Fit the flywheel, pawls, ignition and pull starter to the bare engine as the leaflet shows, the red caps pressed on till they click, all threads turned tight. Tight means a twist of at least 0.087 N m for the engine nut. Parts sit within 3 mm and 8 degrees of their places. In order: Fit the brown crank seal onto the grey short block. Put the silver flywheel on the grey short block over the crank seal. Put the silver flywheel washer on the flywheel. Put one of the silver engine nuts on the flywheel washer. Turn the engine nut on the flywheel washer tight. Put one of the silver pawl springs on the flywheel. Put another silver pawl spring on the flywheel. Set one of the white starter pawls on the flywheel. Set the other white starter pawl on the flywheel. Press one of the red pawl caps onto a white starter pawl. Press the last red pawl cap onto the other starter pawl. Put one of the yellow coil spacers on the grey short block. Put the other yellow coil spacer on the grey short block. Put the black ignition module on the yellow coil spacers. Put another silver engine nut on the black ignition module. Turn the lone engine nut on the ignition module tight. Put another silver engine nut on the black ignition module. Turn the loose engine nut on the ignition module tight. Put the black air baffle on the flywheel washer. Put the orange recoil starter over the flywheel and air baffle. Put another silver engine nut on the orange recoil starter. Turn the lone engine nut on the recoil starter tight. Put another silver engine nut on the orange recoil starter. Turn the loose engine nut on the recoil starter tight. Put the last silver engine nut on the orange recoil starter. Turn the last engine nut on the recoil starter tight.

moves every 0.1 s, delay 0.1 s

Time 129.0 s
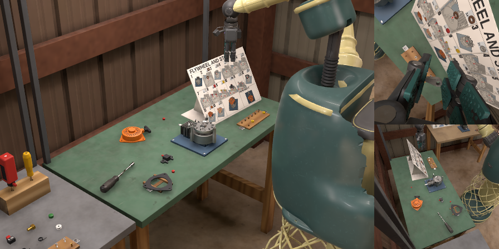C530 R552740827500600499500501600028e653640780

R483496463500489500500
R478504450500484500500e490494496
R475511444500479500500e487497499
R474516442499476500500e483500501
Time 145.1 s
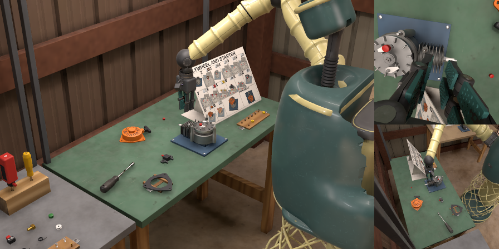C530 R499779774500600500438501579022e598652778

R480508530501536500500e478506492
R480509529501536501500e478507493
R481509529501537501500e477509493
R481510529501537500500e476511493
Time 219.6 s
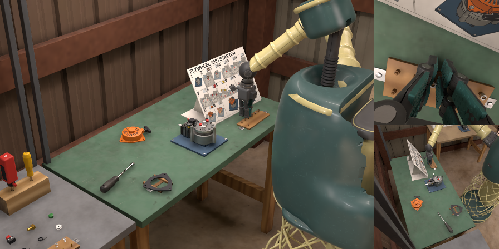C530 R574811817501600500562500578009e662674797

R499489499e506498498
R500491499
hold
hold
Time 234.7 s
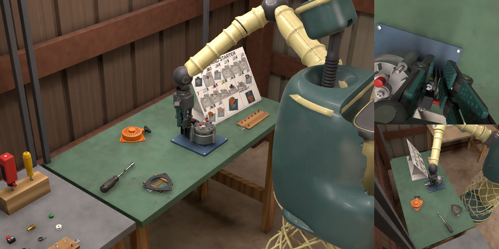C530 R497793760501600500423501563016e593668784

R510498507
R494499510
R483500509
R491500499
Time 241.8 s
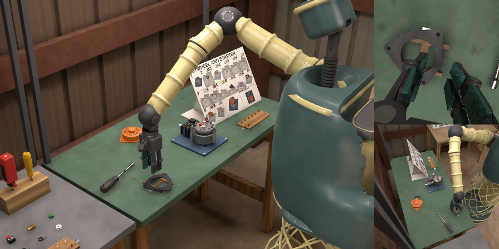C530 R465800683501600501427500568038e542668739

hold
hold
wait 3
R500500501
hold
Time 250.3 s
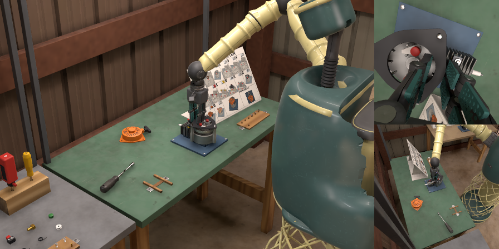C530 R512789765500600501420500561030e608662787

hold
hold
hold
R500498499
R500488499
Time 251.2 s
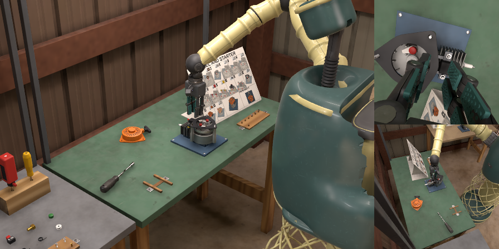C530 R508779765500600500430500571031e609658786

R454490503500535500500e461494481
R456497504501536500500e459497481
R459500505501536500500e461500481
R461503504500537501500e462502480
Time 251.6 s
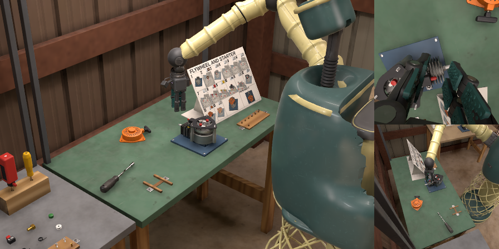C530 R489774767501600500475500597039e593655778

R462505503501537501500e464504480
R462506504501536500500
R464507504501536500500
R464508504501536501500
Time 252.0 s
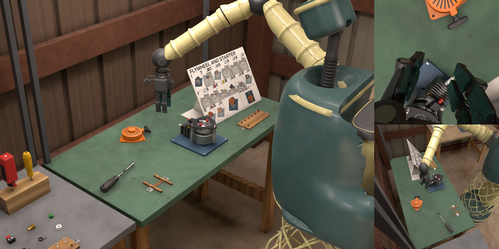C530 R472777768501600499531500595050e577657769

R464509504501536501500e467512480
R463512503501536501500e466518481
R462514504501536501500
R460517504501536501500
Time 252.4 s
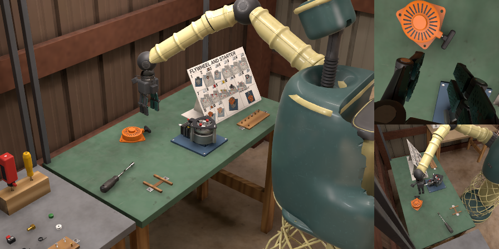C530 R456781770501600500577500564050e561663760

R459521504501536501500
R463527503501531501500
R470531503501525500500e473541486
R483528502501515500500e485531493
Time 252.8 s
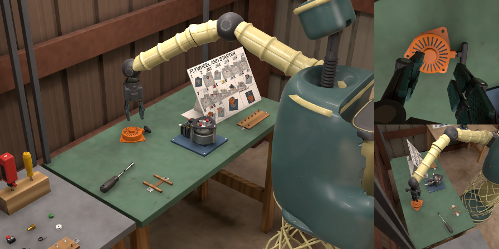C530 R439791771501600500598499519050e545677749

R495522501500505501500e493517498
R501511500500501501500e498506500
hold
R500500500
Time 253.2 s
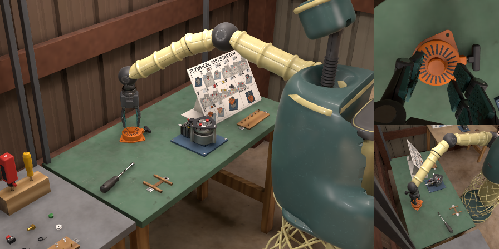C530 R436799772500600499600500510050e540687747

hold
hold
R501503500
R501507499
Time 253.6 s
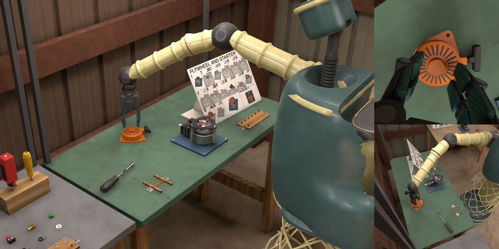C530 R436799772500600499600500510050e540687747

R500509499501500500500
R500509499
R501508499
R501508500
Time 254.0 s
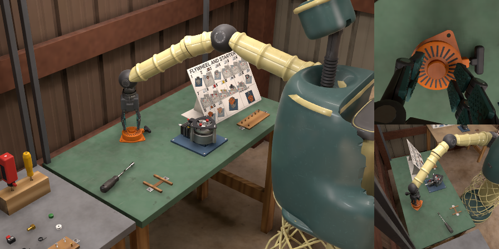C530 R436803771500600500600500510050e539688747

R500509500
R500509499
R500506499
R500502500
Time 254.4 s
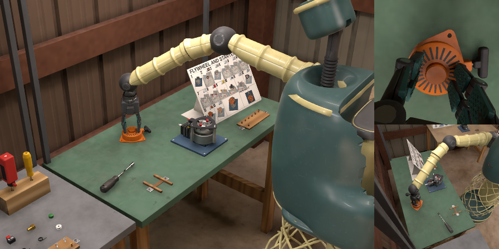C530 R436807771500600500600500510050e539691747

hold
hold
R500500499500500501460
R500500499500500501460
R500499500500500500460
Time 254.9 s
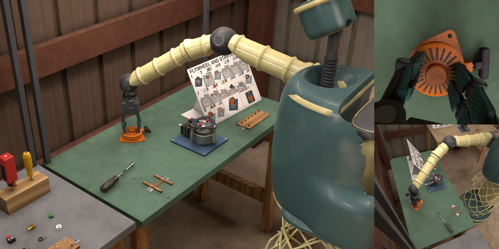C530 R436807771500600500600500510049e539691747

R500500500500500500467
hold
hold
R500499500
hold
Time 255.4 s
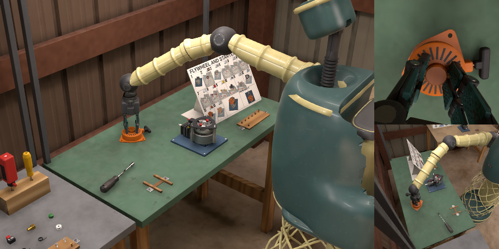C530 R436807771499600500600501510032e539691747

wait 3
R500498500
R500494500
R500490499
R500486499
R500484500
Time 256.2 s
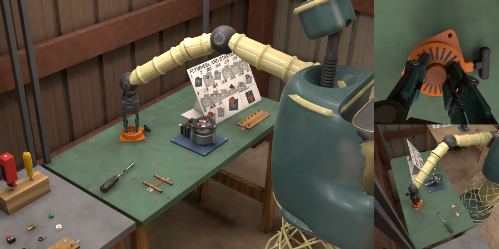C530 R436805771499600500600501510032e539689747

R500487500
hold
hold
hold
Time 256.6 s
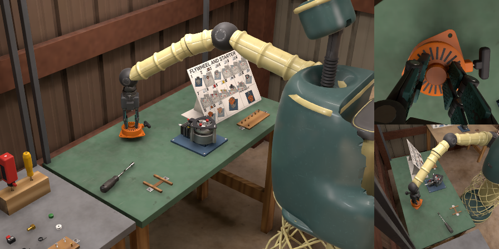C530 R436801771499600500600501510032e540686747

R503487500500501500500e504492504
R508474499
R521463497500502500500
R534459494500503499500
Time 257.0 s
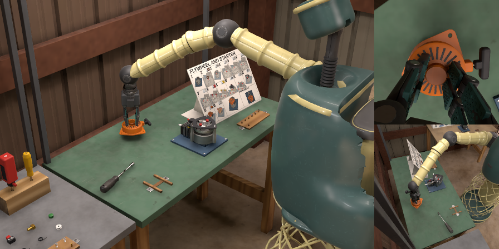C530 R437796771499600500600501509032e542682748

R545460492500503499500
R553465492499504499500e540444508
R558472491499504499500e543449508
R560476491499504499500e543452504
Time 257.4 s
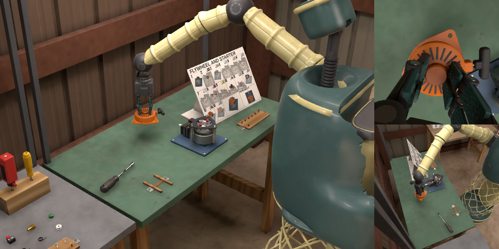C530 R456780768499600501600501504032e556657750

R561479490499505499500e542456500
R561481490499505499500e542459499
R563485490499505498500e541462497
R564487490500505498500e541466496
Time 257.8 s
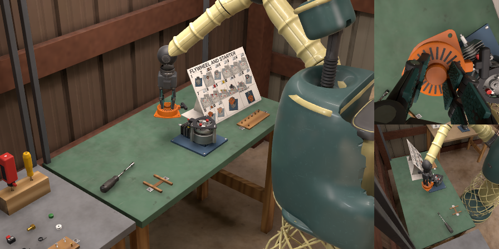C530 R482770765498600501600502497032e575636750

R564490490500504499500
R563492489499504499500
R563495489499504499500
R562499490500504499500e536479494
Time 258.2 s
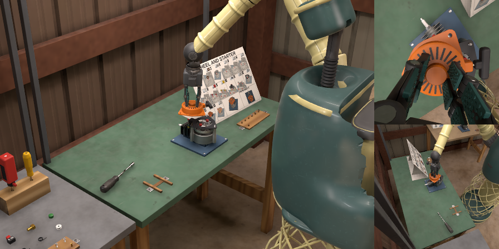C530 R510766761499600500600501491032e594622748

R554506492500503499500
R543513493
R524518496500501498500
R507518498
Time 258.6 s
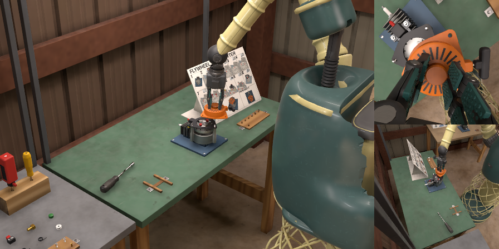C530 R534769757499600500599501487032e606615746

R501511499
R500503500500500500500
hold
hold
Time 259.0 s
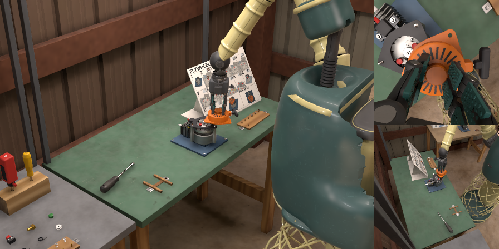C530 R535774757500600500599500486032e602616746

hold
hold
R500499499
R500499499
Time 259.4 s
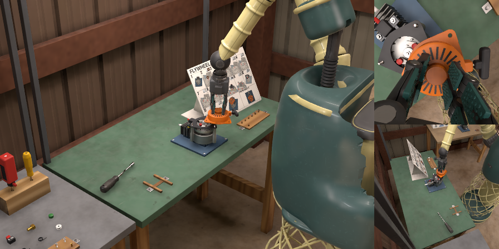C530 R535774757500600500599500486032e602616746

R499499499
hold
hold
hold
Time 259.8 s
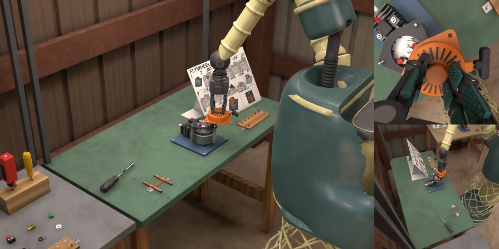C530 R535774757500600500599500486032e602616746

R490500501
R480501502
R476502503e488508504
R476502503e488509504
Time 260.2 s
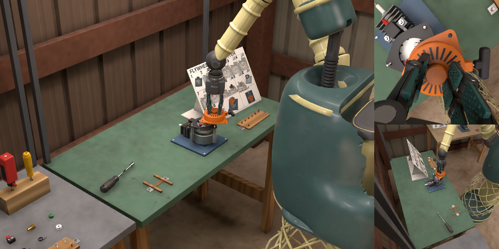C530 R530774757500600500599500486032e599618746

R478501503501500501500e487507502
R480501502
R486500501
R495501500
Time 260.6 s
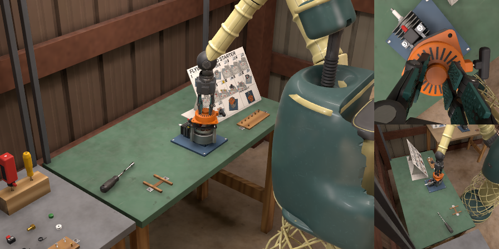C530 R520775758500600501599500486032e593621747

hold
hold
hold
hold
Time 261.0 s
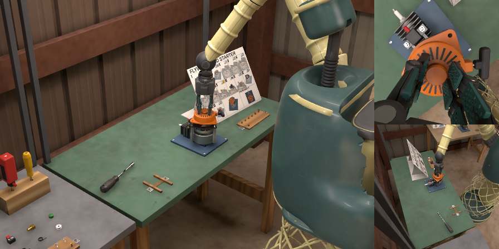C530 R520775759499600501599501486032e592622747

hold
R499500500
R499501500
hold
R500501499
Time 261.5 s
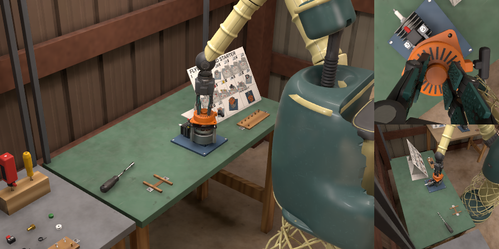C530 R520776759499600501599501486032e592622747

R500501499
R500502500
R500503500
R500504500
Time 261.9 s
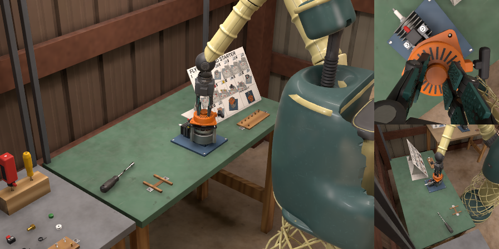C530 R520777759499600501599501486032e591623747

R500503499
R500503499
R500503499
R500503500
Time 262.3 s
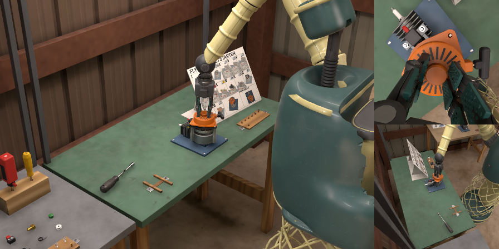C530 R520779759499600501599501486032e590623747

R500504500
hold
hold
hold
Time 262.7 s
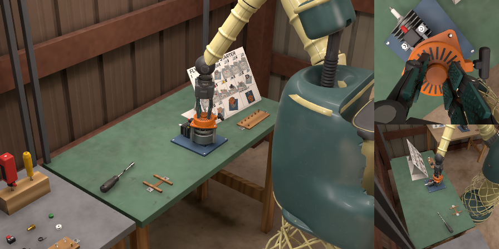C530 R520780759500600501599501486032e589624748

hold
hold
R501500500
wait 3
R500501499500500499510
R500501499500500499509
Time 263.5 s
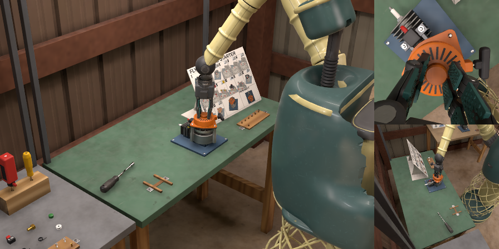C530 R520780759500600501599501486032e589624748

hold
hold
hold
R500500500
R501495500
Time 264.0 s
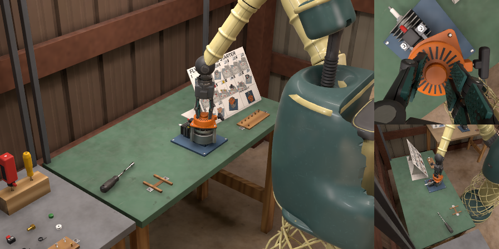C530 R520780758500600501599500486041e589624748

R502485501
R508480508
R519483520e531494512
R530491532500500500476
